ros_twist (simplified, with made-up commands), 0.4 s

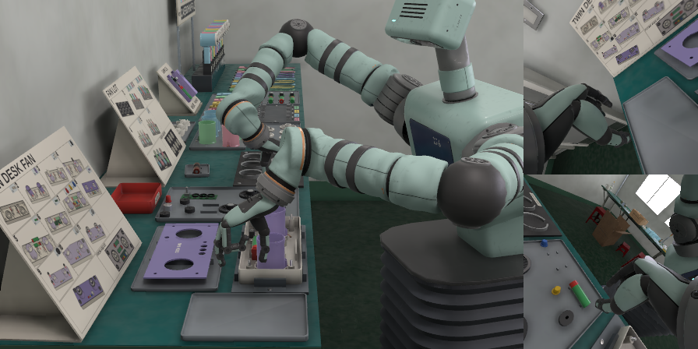R 381 -302 100, -4 -13 -99, -100 -7 5, 17, tips 13 19 105, 13 60 106, 6 37 62. L 569 219 132, 0 0 -100, -100 0 0, 36, tips 13 -6 104, 13 -73 105, 5 -36 62. Base. Camera 781 1331 618, -21 -93 -29, -98 22 -1

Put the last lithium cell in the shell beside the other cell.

right_twist: {linear: {x: -0.027, y: -0.067, z: -0.127}, angular: {x: 0.27, y: -0.14, z: -0.72}}
right_gripper: {position: 0.017}
right_thumb: {thumb_x: 0.000, thumb_y: 0.000, thumb_z: 0.000}
right_index: {index_x: 0.000, index_y: 0.000, index_z: 0.000}
right_middle: {middle_x: 0.000, middle_y: 0.000, middle_z: 0.000}
left_twist: {linear: {x: 0.000, y: -0.002, z: 0.001}, angular: {x: 0.00, y: 0.00, z: 0.00}}
left_gripper: {position: 0.036}
left_thumb: {thumb_x: 0.000, thumb_y: 0.000, thumb_z: 0.000}
left_index: {index_x: 0.000, index_y: 0.000, index_z: 0.000}
left_middle: {middle_x: 0.000, middle_y: 0.000, middle_z: 0.000}
cmd_vel: {linear: {x: 0.000, y: 0.000}, angular: {z: 0.000}}
